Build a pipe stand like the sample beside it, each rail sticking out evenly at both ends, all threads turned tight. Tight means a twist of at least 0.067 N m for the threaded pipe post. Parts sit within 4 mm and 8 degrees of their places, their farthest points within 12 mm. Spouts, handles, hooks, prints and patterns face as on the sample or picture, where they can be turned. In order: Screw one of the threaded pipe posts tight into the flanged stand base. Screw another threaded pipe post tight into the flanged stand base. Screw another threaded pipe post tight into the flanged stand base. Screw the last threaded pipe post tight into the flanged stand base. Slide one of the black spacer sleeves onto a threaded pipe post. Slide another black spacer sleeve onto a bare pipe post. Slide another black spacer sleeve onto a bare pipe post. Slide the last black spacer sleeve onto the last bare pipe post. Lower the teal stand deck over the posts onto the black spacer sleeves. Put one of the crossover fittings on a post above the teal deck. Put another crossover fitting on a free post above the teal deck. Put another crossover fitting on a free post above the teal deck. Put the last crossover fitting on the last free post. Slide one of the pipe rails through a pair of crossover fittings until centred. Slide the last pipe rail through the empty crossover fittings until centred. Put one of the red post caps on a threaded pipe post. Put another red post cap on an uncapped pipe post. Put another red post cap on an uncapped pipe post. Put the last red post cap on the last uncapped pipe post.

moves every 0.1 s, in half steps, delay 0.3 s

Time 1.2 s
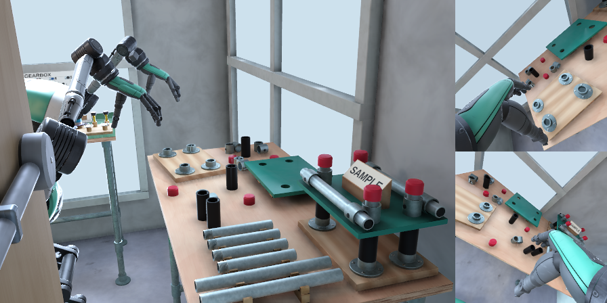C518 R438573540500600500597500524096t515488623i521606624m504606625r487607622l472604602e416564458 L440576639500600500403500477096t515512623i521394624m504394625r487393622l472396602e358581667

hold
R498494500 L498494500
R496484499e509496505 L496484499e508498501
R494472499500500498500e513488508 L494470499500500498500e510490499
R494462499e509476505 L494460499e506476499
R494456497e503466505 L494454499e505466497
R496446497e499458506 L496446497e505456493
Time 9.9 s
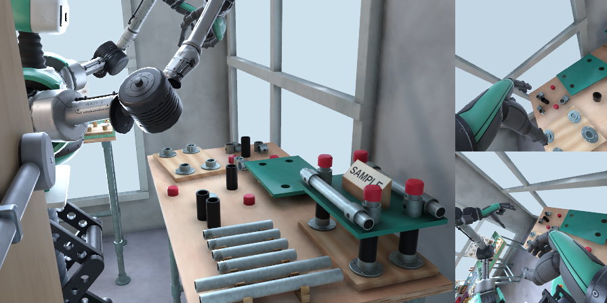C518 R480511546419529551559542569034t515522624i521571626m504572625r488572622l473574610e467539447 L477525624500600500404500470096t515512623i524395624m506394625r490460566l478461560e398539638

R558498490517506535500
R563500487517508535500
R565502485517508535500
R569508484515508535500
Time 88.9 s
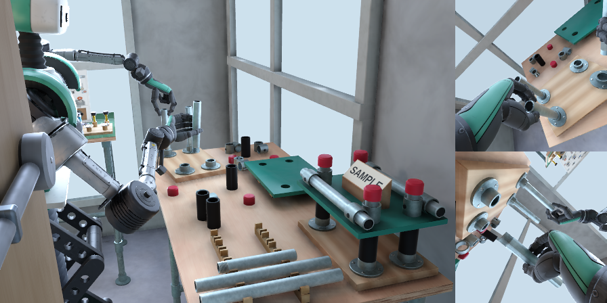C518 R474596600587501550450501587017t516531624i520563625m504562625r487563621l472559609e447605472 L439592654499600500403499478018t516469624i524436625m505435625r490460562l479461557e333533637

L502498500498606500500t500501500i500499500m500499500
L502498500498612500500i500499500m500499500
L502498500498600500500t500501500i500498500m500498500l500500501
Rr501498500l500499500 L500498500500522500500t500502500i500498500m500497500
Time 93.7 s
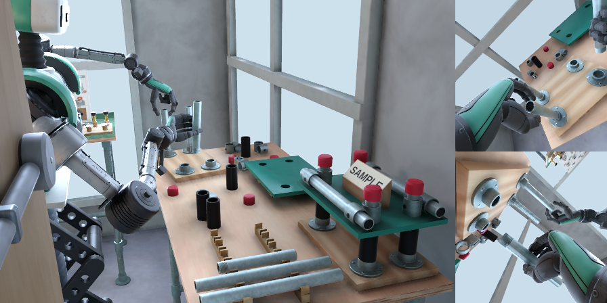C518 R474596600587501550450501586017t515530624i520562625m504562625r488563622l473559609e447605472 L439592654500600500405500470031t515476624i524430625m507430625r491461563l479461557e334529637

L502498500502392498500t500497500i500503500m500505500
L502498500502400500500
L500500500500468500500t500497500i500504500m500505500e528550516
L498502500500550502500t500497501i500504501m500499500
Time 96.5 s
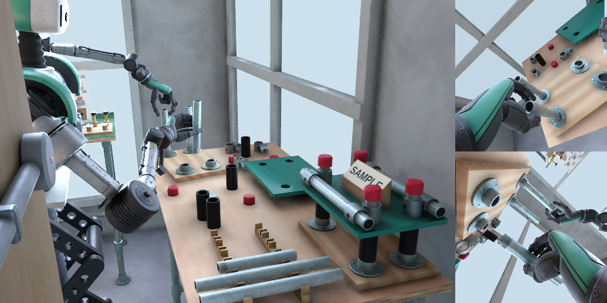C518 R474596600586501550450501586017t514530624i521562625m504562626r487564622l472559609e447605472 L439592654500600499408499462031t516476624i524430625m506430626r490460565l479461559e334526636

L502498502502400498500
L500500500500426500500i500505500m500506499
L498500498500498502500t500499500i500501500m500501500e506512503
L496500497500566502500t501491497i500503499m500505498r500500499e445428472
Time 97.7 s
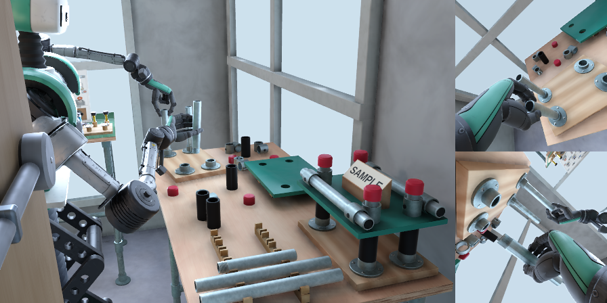C518 R474596600586502550450501586017t514530624i522562625m504562626r487564622l472559609e447605472 L439592655499600500405499469017t522468623i523435625m505438625r490460562l479460556e334528637

Lt487478492i498513496r500499497l500499498
hold
Lt489478491m500512494l500499498
Lt492479492i499512496m500511495r499499499
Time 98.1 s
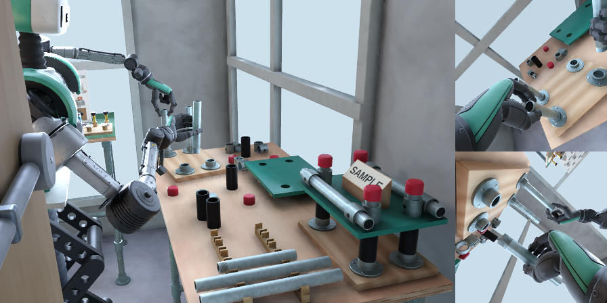C518 R474596600586501550450501586017t515530624i522562625m504562626r487564622l473559609e447605472 L439592654500600500403500476017t522468624i523436625m505437625r491460559l479460553e333530637

R500498500 L498498500500500500500t494490497i500506499m500506498
R502496502 L498498500500498500500t500501500i499500500m501500500r500500501l500501501
R502496502 L498498500500496498500i499499500m500499500
L498496500500494498500t500502500i499498500m500498500
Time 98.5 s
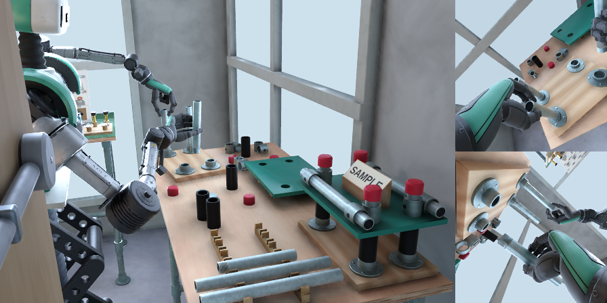C518 R474596600586502550450501586017t515530624i522562625m504562626r487564622l473559609e447605472 L439592654500600500403500475017t522468624i524436625m505437625r490459557l478459551e333530637

L500472498t499502500i500498500m500498500
L507434495498498500500t499503500i500497500m500497500
L527422480492502499500t497509500i500491500m500491500r500500502l501501502
L554438461484506500500t495510500i500491500m500490500r500501504l501502503
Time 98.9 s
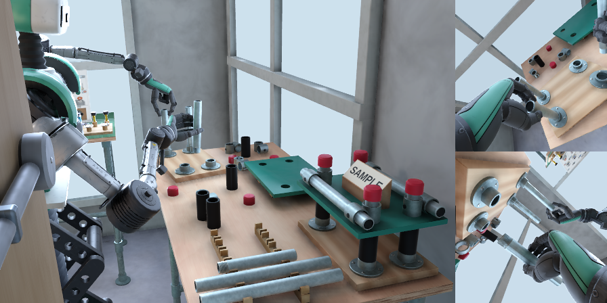C518 R474596601586502550450501586017t515530624i522562625m504562626r487564622l473559609e447605472 L439592654501600500404500472022t523471624i523433625m505435625r490459558l478460552e333529636

R502498500 L574458448482510501500t495509500i501494500l501501505
L581468441486512500500t496505500
L580470437490512501500t497502500m501499500r500500502l500500503
Rt499526490l500499500 L577470432492512501500r500500502e635630516
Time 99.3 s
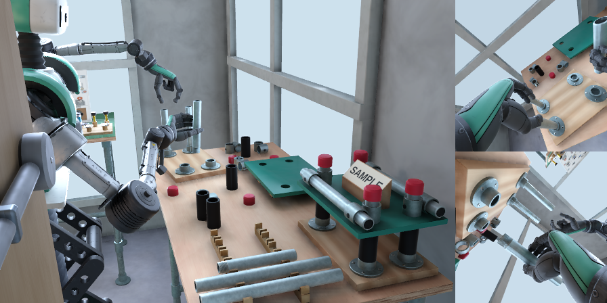C518 R474596600586501550450501586017t515530624i522562625m504562626r487564622l473559609e447605472 L447578649501600492403499474039t519479624i523425625m506426625r491460560l479461555e337533639

L573468426496512499500l500500502e634586497
L570468419502514498500r500500502
L565470414508514499500
L557468411510512499500r499500502
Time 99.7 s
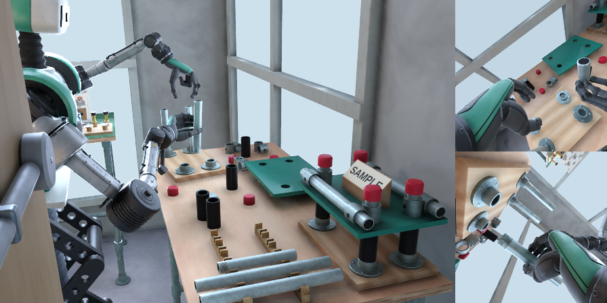C518 R475595601586501550450501586017t515530624i522562625m504562626r487564622l473559609e447604472 L466570633499599485401497485044t515483624i524424625m507424625r491460563l479461559e368562646

L536470408512510498500
L508474404515508496500
L485478411513508496500
L476484426510506497500
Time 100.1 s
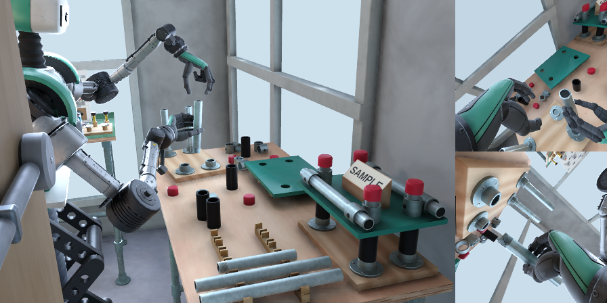C518 R475596601587502550450501587017t515530624i522562625m504562626r487564622l473559609e447605472 L477564615498600492400498493044t515483624i524424625m507424625r490460565l479461560e389565642

R498498500 L481490451
L491496478502502498500
hold
hold
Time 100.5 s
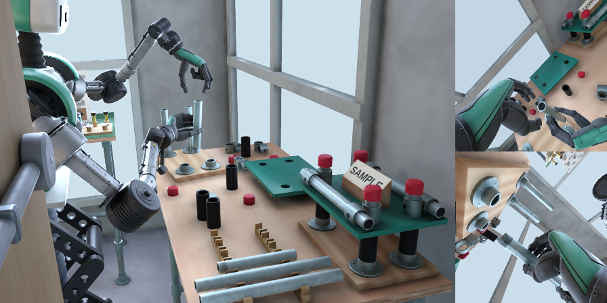C518 R475595601586501550450501586017t515530624i522562625m504562626r487564622l473559609e447605472 L474561601500600500400500497044t515483624i524424625m507424625r490460566l479461560e394564640

R498498500500500498500
R496498497501500490500
R494500497502500484500 L500500500
R496500497502500486500 L500512500
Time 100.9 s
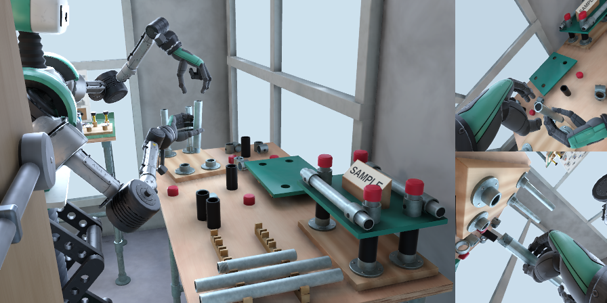C518 R475596601586501550450501586017t515530624i522562625m504562626r487564622l473559609e447605472 L474561599501600500400501498044t515483624i524424625m507424625r490460566l479461560e395564640

L498524500
L498538500
L498544500500498500500
L498542500
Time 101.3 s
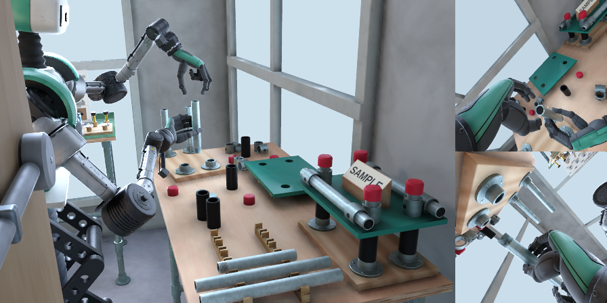C518 R474596600586493550450504587017t515530624i522563625m504562626r487564622l473559609e445607472 L474562599501600500400501498044t515483624i524424625m507424625r490460566l479461560e395565640

L498532500
L498518500
hold
hold
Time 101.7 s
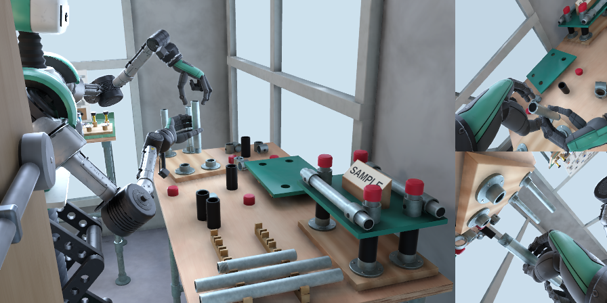C518 R474596600586493550450505587017t515530624i522563625m504562626r487564622l473559609e445607472 L474571600501600500400501497044t515483624i524424625m507424625r490460566l479461560e391568641

Rt497525490r500495499l501499500 L500500498t500497500i500503500m500503500
Lt500495500i500505500m500505500
Lm500505500
Lt500496500i500505500m500505500
Lt500497500i500505500m500505500
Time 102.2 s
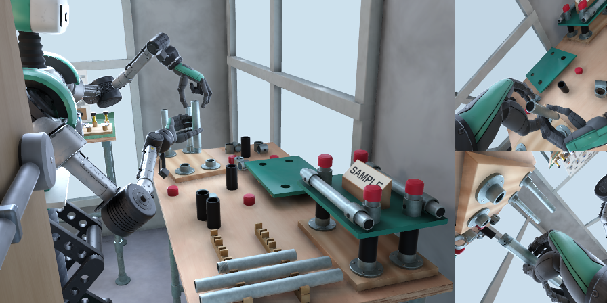C518 R474596600586493550450505587017t515530624i522562625m504562626r487563622l473559609e445607472 L474573599501600500400501497041t515482624i524426625m507425625r490460566l479461560e389569641

Lt500497500i500505500m500505500
Lt500497500i500505500m500505500
Lt500497500i500505500m500505500
Lt500496500i500503500m500506500
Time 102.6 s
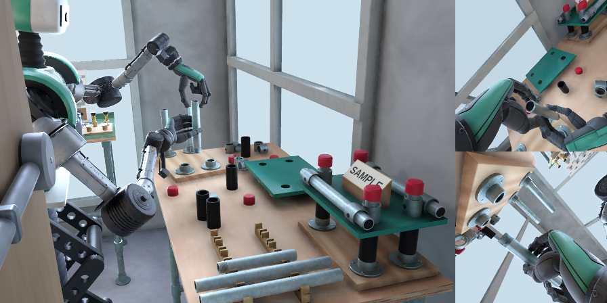C518 R474596600586493550450505587017t515530624i522562625m504562626r487563622l473559609e445607472 L474573599501600500400501497029t515476624i524433625m507433625r490460566l479461560e389569641

Li500499500m500501500
L498500500t500496500
Lt500495499i499505499m500504498
Lt501486496i498511497m499511496r500499498l500500498
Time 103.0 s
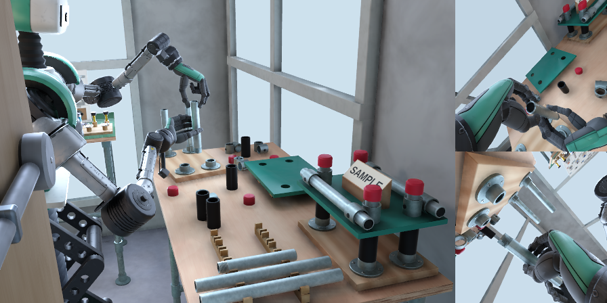C518 R474596600586493550450505586017t515530624i522562625m504562626r487563622l473559609e444607472 L474573599501600500400501497022t515474624i524436626m507437626r490460566l479461560e390569641

Lt502477491i498516495m499516493r500500497l501500497
Rt497525491r501494498l499499500 Lt502477492i498513496m499514494
Lt501483495i498509498m499510496r500500497l501499497
Lt501483495i498509497r500500497
